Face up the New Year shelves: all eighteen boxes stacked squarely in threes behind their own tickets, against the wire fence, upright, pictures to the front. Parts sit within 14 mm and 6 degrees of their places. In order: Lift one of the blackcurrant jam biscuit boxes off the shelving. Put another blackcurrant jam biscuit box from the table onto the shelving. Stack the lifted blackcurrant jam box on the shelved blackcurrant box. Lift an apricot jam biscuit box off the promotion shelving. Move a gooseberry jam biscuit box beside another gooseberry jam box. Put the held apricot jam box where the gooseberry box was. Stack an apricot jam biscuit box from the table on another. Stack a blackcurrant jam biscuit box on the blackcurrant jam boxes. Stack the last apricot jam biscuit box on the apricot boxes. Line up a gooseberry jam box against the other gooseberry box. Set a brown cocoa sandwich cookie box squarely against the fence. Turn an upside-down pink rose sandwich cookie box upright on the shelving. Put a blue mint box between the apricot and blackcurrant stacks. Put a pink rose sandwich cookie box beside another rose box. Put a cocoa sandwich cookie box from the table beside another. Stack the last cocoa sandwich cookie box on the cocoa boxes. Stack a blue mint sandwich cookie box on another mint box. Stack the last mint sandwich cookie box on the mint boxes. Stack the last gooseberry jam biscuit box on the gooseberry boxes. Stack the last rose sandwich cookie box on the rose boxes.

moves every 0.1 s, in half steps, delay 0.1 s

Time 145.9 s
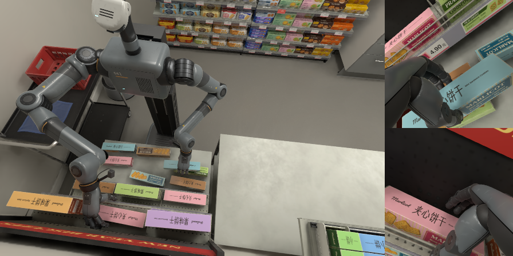C564 R421706259525595483483487402080t517498624i528594625m506594625r483594621e346659355 L488781326495599513510488599045t517485623i526423624m506424624r485424621e541717420

R499520502507500499500t499500500i500501500m500499500
R500510504512498498500t500506500i500498500m500499500
R502496510519494497500t500498499i500502500m500501500
R502490516525494497500t500501500i500499500m500500499
R503488514523494497500t500497500i500501500m500501500 Lt500484498i500507500m500507498r499501500
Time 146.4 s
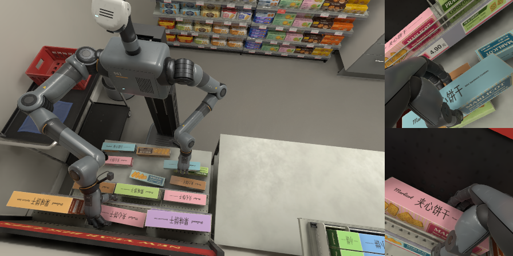C564 R421709261527596494486498401075t517501624i528593625m506593625r483594621e347659354 L488781326495599513510488599045t517485623i526423624m506424624r485424621e540717420

R502490510516496498500t500499500
R500496506507498499500
R499498502
R499498493
R497498486
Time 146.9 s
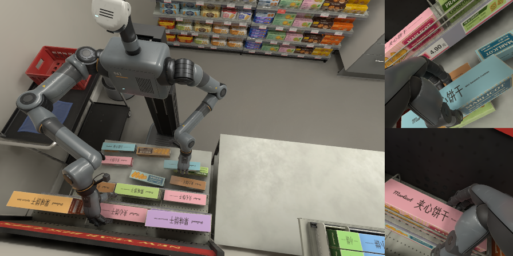C564 R422708263529596504488508401078t517500624i528594625m506594625r483595621e348657354 L488781326495599513510488599045t517485624i526423625m506424624r485423621e540717420

R498498488
R499500493
R500498496
R499498497t500501500i500499500m500497500r500497500
R499498497t500507500i499493500m500492500r501491500
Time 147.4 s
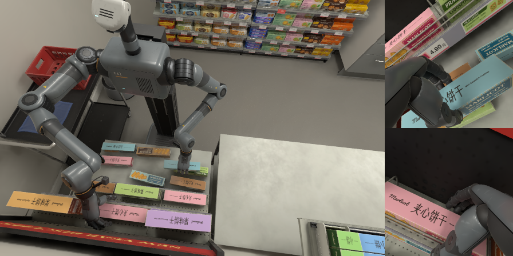C564 R421707260528596504488508401078t517500624i528594625m506594625r483594621e350657353 L488781326495599513510488599045t517485624i526423625m506424624r485423621e541717420

R499500497t500510500i499490500m500488500r501488500
R500500496t500510500i499490500m500488500r501488500
Rt500510500i499490500m500488500r501488500
Rt500509500i499490500m500489500r501489500
Rt500509500i499490500m500500499r500501500
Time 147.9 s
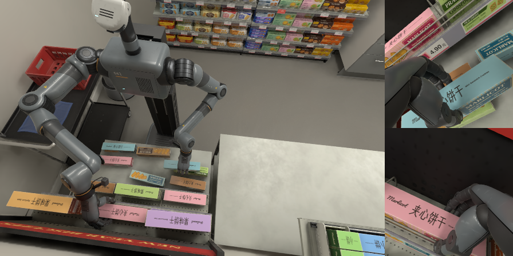C564 R421707259528596504488508401051t517512624i527581625m506579625r485579621e350657353 L488781326495599513510488599045t517485624i526423625m506424624r485423621e541717420

Rt500497499i499494499m500502499r500502500
R500496504t500502499i500498499m500497499r500499500
R500478504494500498500t500508499i500495499m500494500r500499500e488490508
R499456508487498495500t501515498i499491498m500492499r500498500e477482514
R499432513483498489500i499491499m500494499r500498500e464478524
